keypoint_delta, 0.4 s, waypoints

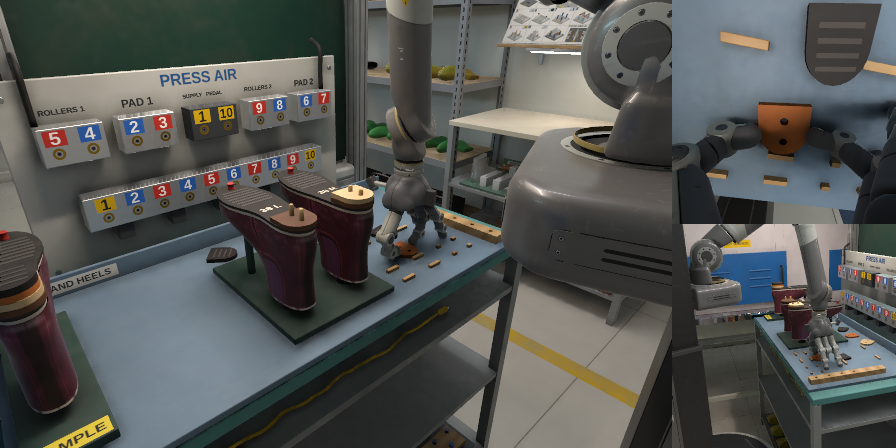R 143 457 842, 0 100 0, 68 0 73, 45, tips 0 -36 158, 30 114 165, 0 32 160, -30 113 166. Base. Camera 479, -1 42 91, 100 2 0

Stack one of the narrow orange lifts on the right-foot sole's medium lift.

R500498500510500512490500489t500509496i500494504m500485494r500495504
